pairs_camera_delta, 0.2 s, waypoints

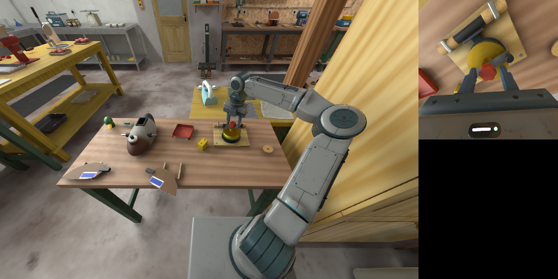R 127 -84 737, -1 68 73, 88 35 -32, 46. Camera 601, 0 -68 -73

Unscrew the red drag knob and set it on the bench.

position x=+0 y=+0 z=+0 rotation rx=-0.1 ry=+20.5 rz=+21.8
